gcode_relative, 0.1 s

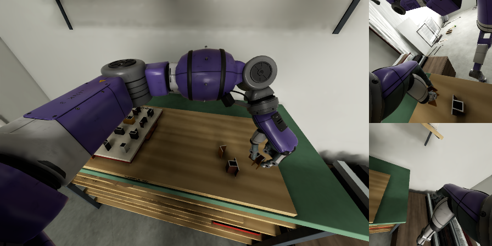R 369 -340 365, 0 0 -100, 97 -26 0, 96, tips 15 -12 123, 21 106 124, 4 106 125, -13 107 122. L 448 -58 103, 0 0 -100, 46 89 0, 5, tips 15 -32 125, 16 -59 126, 7 -44 66, -10 -41 60. Base. Head 27 40. Camera 182 39 397, 68 35 -64, 45 -89 0

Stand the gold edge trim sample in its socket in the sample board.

T2 G91 G1 X0.0 Y0.0 Z0.0 A0.0 B0.0 C0.0 S0.0
